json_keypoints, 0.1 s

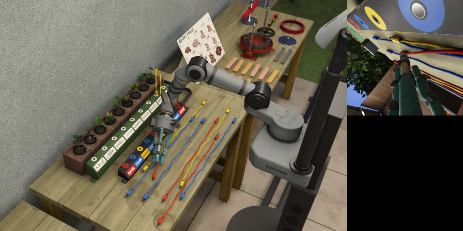R 520 301 47, -28 82 -50, 16 -47 -87, 28. Base. Camera -121 1398 1417, 35 -67 -66, -87 -49 3
{"arm": {"points": [553.4, 202.2, 107.1, 516.0, 311.9, 68.0, 523.7, 289.4, 26.7]}, "base": [0.0, 0.0, 0.000]}

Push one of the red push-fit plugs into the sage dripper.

{"arm": {"points": [552.8, 203.5, 106.9, 515.4, 313.1, 67.5, 523.3, 290.6, 26.2]}, "base": [0.0, -0.1, 0.000]}
